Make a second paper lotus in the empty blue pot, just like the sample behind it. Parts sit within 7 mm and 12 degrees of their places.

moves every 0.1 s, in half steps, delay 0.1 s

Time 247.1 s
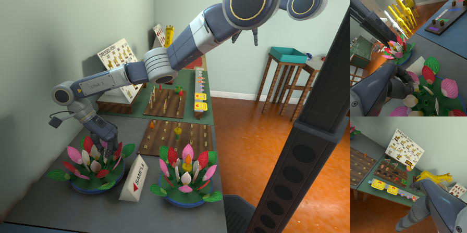C532 R597550528500600500405500532096t515488623i521606624m504606625r487607622l472604602e560481492 L447622381498600499402498521000t515461625i523446626m506446625r490459562l478461556e493548401

L496506502491506500500
L498508501
L500508500
L499510498
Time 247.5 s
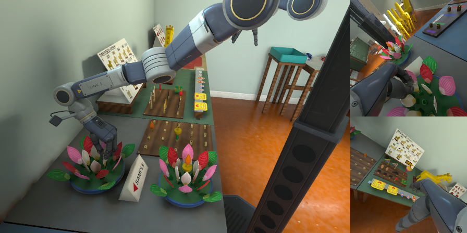C532 R597550529500600500405500532096t515488623i521606624m504606625r487607622l472604602e560481492 L446625381498600495403499524000t515460625i523446626m506446625r490459562l478461556e491548399

L499512498
L500512500
L500512500
L500510500
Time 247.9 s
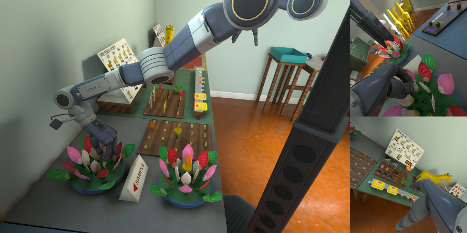C532 R597550528500600500405500532096t515488623i521606624m504606625r487607622l472604602e560481492 L445627381498600495403499524000t515460625i523446626m506446625r490459562l478461556e490547397

L502504499
hold
hold
hold
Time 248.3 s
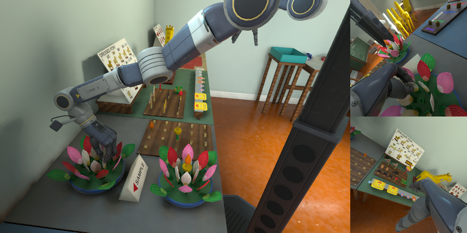C532 R597550528500600500405500532096t515488623i521606624m504606625r487607622l472604602e560481492 L445628381498600495403499524000t515460625i523446626m506446625r490459562l478461556e489547396

hold
L504498500
hold
hold
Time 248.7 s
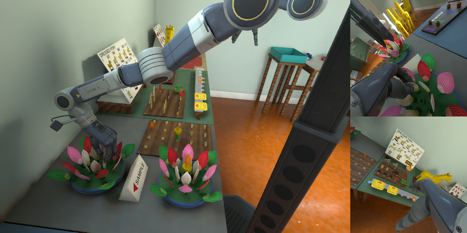C532 R597550528500600500405500532096t515488623i521606624m504606625r487607622l472604602e560481492 L445628382498600496403499524000t515460625i523446626m506446625r490459562l478461556e490547396

hold
Lt500499500i500501500m500501500
Lt500501500i500501500m500501500
Lt500501500i500498500m500498500
Lt500503500i500497500m500497500
Lt500504500i500495500m500495500
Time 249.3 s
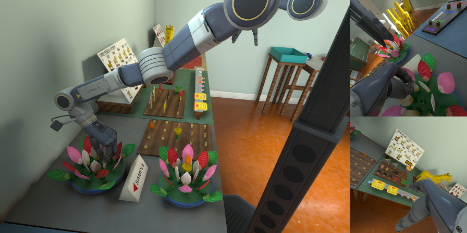C532 R597550528500600500405500532096t515488623i521606624m504606625r487607622l472604602e560481492 L445628382498600495403499524002t515462625i523445626m506445625r490459562l478461556e490547396

Lt500508500i500492500m500492500r500500501l500500501
Lt500509500i500491500m500490500r500500502l500500502
Lm500493500
Lr500500502l501500502
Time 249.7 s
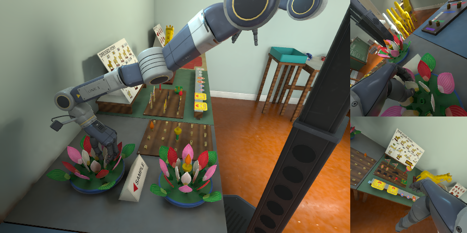C532 R597550528500600500405500532096t515488623i521606624m504606625r487607622l472604602e560481492 L445628382498600496403499524022t515472625i523435626m506435625r490459564l478461558e490547396

hold
Lr500500502
Lr500501501l500500501
L504494498
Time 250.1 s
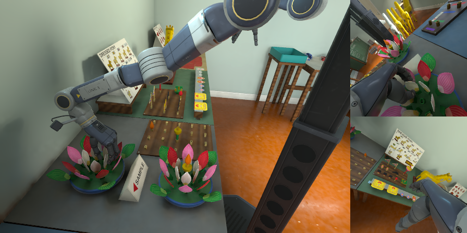C532 R597550528500600500405500532096t515488623i521606624m504606625r487607622l472604602e560481492 L445628382498600495403499524024t515473625i523434626m506434625r490460566l479461559e490547396

L506486499
L506470499
L506452499
L508444498500508500500
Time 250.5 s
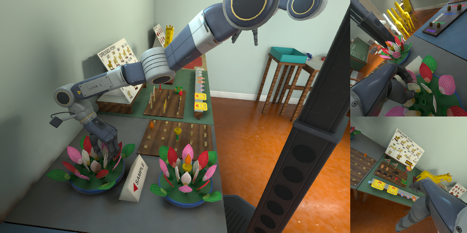C532 R597550528500600500405500532096t515488623i521606624m504606625r487607622l472604602e560481492 L446622382498600496403499524024t515473625i523434626m506434625r490460566l479461560e493548401

L510448497500522500500
L512462496500540500500
L512480498500556500500
L511492503499564498500e555530518
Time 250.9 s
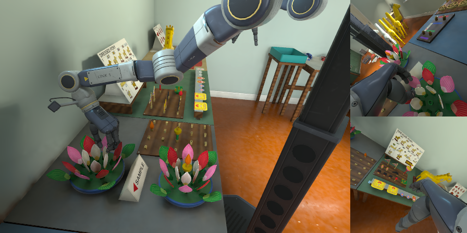C532 R597550528500600500405500532096t515488623i521606624m504606625r487607622l472604602e560481492 L448614381496600497413498550024t515473625i523434626m506434625r490460566l479461560e502552406

L507496510499568498500e559530514
L506496515500570500500
L506496520500570500500
L505496527500570500500
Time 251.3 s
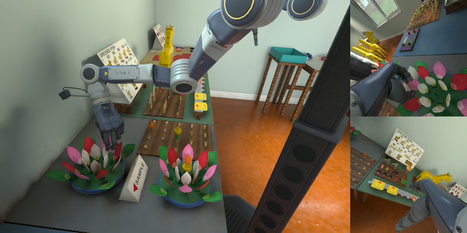C532 R597550529500600500405500532096t515488623i521606624m504606625r487607622l472604602e560481492 L449613385496600499457499590024t515473625i523434626m506434625r490460566l479461560e516560407

L506496533500570500500
L510496540499570498500
L514498547499568498500
L517498554500568500500
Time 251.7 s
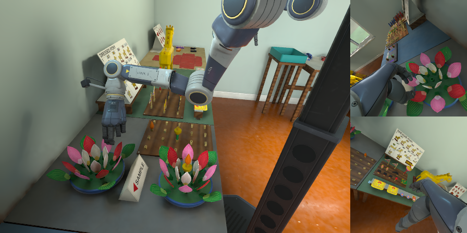C532 R597550529500600500405500532096t515488623i521606624m504606625r487607622l472604602e560481492 L451612394496600500502500600024t515473625i523434626m506434625r490460566l479461560e530568402

L524498558500570500500
L534500564500570500500
L543504568500568500500
L553508569499568498500
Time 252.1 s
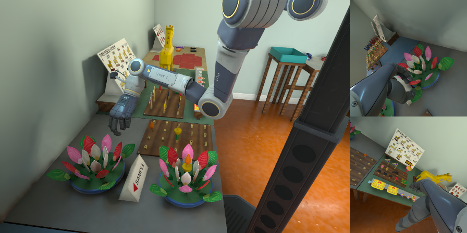C532 R597550529500600500405500532096t515488623i521606624m504606625r487607622l472604602e560481492 L458612408497600502553500585024t515473625i523434626m506434625r490460566l479461560e541573390

L563510571499568498500
L574510572499568498500
L586512568500566500500
L594514559500562500500
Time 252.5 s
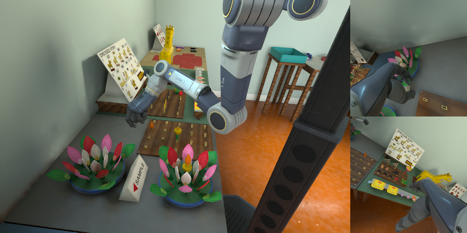C532 R597550529500600500405500532096t515488623i521606624m504606625r487607622l472604602e560481492 L477615426498600501591501542024t515473625i523434626m506434625r490460566l479461560e545576373

L601514550499558498500
L606512541499552498500
L611512529499546498500
L604518517499540498500
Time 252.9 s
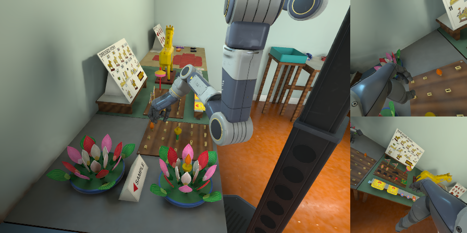C532 R597550529500600500405500532096t515488623i521606624m504606625r487607622l472604602e560481492 L500618434499600500600501504024t515473625i523434626m506434625r490460566l479461560e542575358

L590526507500532500500
L562530501500522500500
L531536499
L511532499501502497500
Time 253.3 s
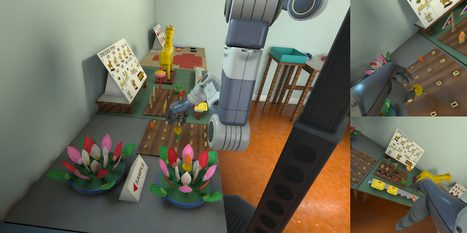C532 R598550529500600500405500532096t515488623i521606624m504606625r487607622l472604602e560481492 L512625435499600500600501491024t515473625i523434626m506434625r490460566l479461560e539574353

L504520500
L501510497500500500500
hold
L499500498
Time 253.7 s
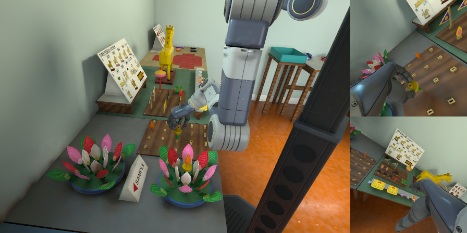C532 R597550529500600500405500532096t515488623i521606624m504606625r487607622l472604602e560481492 L512628435499600500600501490024t515473625i523434626m506434625r490460566l479461560e539574353

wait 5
L499500498
hold
hold
L501498497
hold
Lt500494500i500505500m500505500
Li500506500
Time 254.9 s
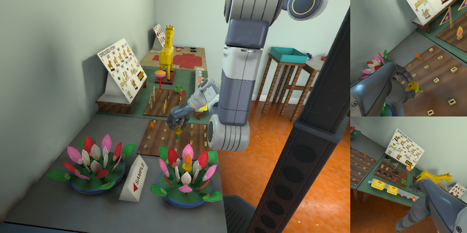C532 R597550529500600500405500532096t515488623i521606624m504606625r487607622l472604602e560481492 L512628435499600500600501490024t515473625i523434626m506434625r490460566l479461560e539574353

Lt500494500i500506500m500505500
Lt500494500i500506500m500506500
Lt500494500i500506500m500505500
Lt500494500i500507500m500506500
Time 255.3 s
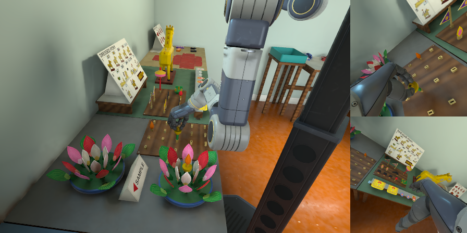C532 R597550529500600500405500532096t515488623i521606624m504606625r487607622l472604602e560481492 L512628435499600500600501490008t515465625i524442626m506441626r490460566l479461560e539574353

Lt500497499i500503499m500501499
Lt501493497i499504498m500503498r500500499l500500499
Lt501492497r500500497l500500497
Li499503499l501500497
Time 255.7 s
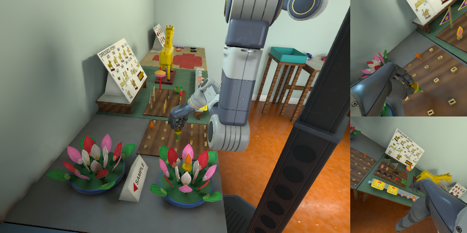C532 R597550529500600500405500532096t515488623i521606624m504606625r487607622l472604602e560481492 L512628435499600500600501490005t515464625i524444626m506443625r490460565l478461559e539574353

Lr500500497
Lr500500497l501499498
hold
Lr500499498l500500498
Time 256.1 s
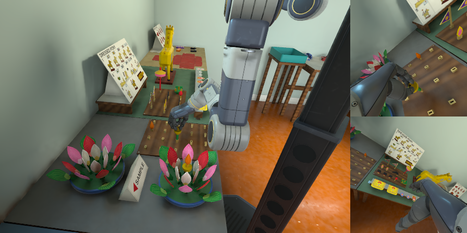C532 R597550529500600500405500532096t515488623i521606624m504606625r487607622l472604602e560481492 L512628435499600500600501490005t515463625i524443626m507443625r490460561l479460555e539574353

hold
hold
L499494498r499499499l500499499
L499486498e494500501
L499470498
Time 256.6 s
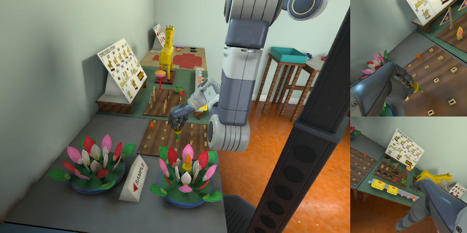C532 R597550529500600500405500532096t515488623i521606624m504606625r487607622l472604602e560481492 L512626435499600500600501490005t515463625i524443626m507443625r490459559l478459554e539574353

L496456500
L473448501
L447446503500502500500
L420452504500504500500
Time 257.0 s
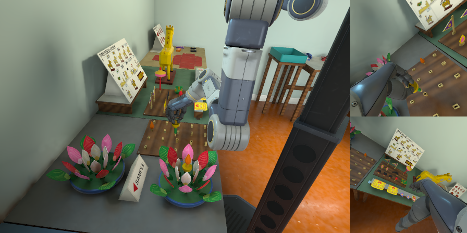C532 R598550529500600500405500532096t515488623i521606624m504606625r487607622l472604602e560481492 L505616436499600500599501490005t515463625i524443626m507443625r490459559l478459554e540574354

L400460499500504500500
L391464487
L392466476501504502500
L394468463
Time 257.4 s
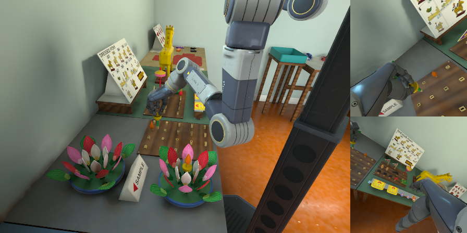C532 R597550529500600500405500532096t515488623i521606624m504606625r487607622l472604602e560481492 L482608434500600500599500487005t515463625i524443626m507443625r490459559l478459554e544575361

L396468453501504502500
L402468443
L407468436498504501500
L414470428
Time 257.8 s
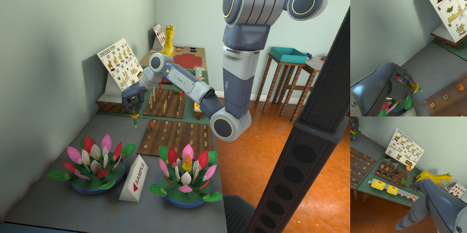C532 R597550529500600500405500532096t515488623i521606624m504606625r487607622l472604602e560481492 L460601422500600500599500485005t515463625i524443626m507443625r490459559l478459554e545576373

L421472420501504502500
L429474409e476492558
L437480402498502501500
L449498405498504501500
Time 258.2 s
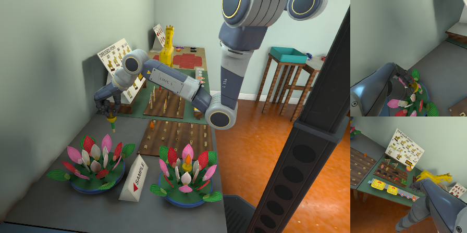C532 R597550529500600500405500532096t515488623i521606624m504606625r487607622l472604602e560481492 L444596403500600501599500483005t515463625i524443626m507443625r490459559l478459554e540574386

L458520409
L470548423
L480570441500502500500
L490572460
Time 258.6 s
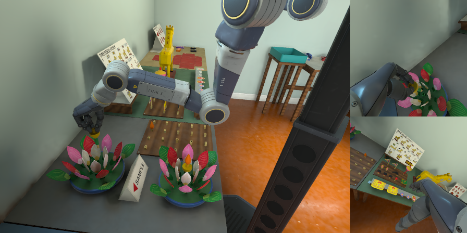C532 R597550528500600500405500532096t515488623i521606624m504606625r487607622l472604602e560481492 L436607385501600501598500481005t515463625i524443626m507443625r490459559l478459554e535574386

L496560480
L500538491499500503500
L501518497
L502506499
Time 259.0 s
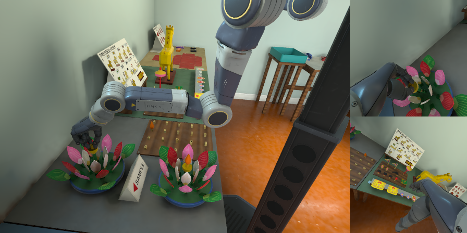C532 R597550529500600500405500532096t515488623i521606624m504606625r487607622l472604602e560481492 L435615383500600500598500480005t515463625i524443626m507443625r490459559l478459554e537574384

hold
hold
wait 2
L503502501
L503506501502500504500
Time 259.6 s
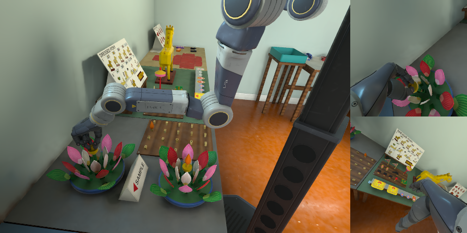C532 R597550529500600500405500532096t515488623i521606624m504606625r487607622l472604602e560481492 L435615383499600500598501481005t515463625i524443626m507443625r490459559l478459554e537574383

L504508500
L504510498503500501500
L502510499
L502510499
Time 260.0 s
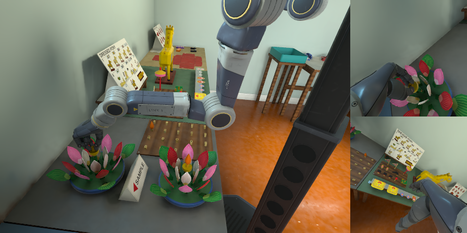C532 R597550528500600500405500532096t515488623i521606624m504606625r487607622l472604602e560481492 L436618384498600502598502481005t515463625i524443626m507443625r490459559l478459554e538575382

L502510499
L502510499
L502510499
L502510499
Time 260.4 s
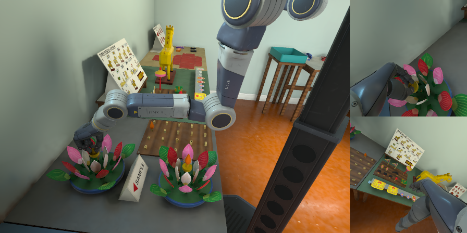C532 R597550529500600500405500532096t515488623i521606624m504606625r487607622l472604602e560481492 L436620384498600502598502481005t515463625i524443626m507443625r490459559l478459554e539575382

L502510499
L502510499
L502510499
L502506499
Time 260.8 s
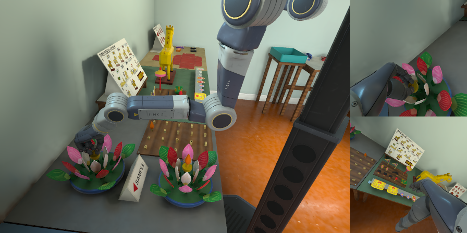C532 R597550529500600500405500532096t515488623i521606624m504606625r487607622l472604602e560481492 L436623384498600502598502481005t515463625i524444626m507443625r490459559l478459554e539575381

hold
Lt501494498i499504498
hold
Lm500502499
Lt500497500i500502500m500501500
Lt500500501i500499500m500499500
Lt500502500i500498500m500498500
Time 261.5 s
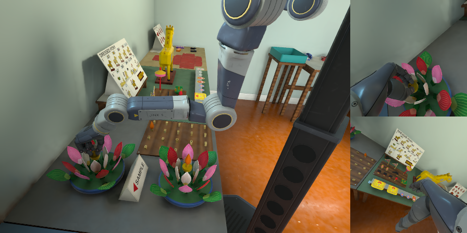C532 R597550529500600500405500532096t515488623i521606624m504606625r487607622l472604602e560481492 L436623384498600502598502481006t515464625i524443626m507443625r490459559l478459554e539575381

Lt500503499i500497500m500497500
Lt500504499i500496500m500496500
L499500498t500509500i500490500m500491500r500500502l500500502
Lt500511500i500488500m500489500r500501504l500500503
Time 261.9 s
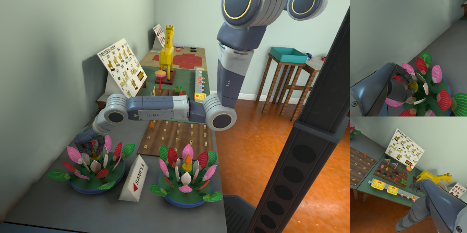C532 R597550529500600500405500532096t515488623i521606624m504606625r487607622l472604602e560481492 L436623384498600502598502480017t515469624i524438626m507437625r490459560l478459554e539575381

Lr500501505
Lr500501504
Lr500500502l500500502
Lr500500502
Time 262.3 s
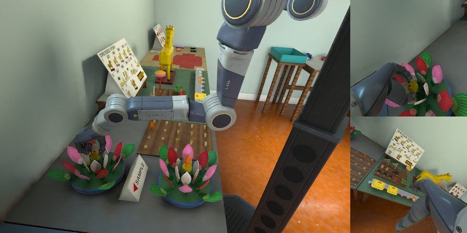C532 R597550529500600500405500532096t515488623i521606624m504606625r487607622l472604602e560481492 L436623384498600502598502481034t515478624i524428626m507429625r490460565l478459558e539575381

hold
L502494499l501501501
L502484499
L507470505
L513458516l500501501
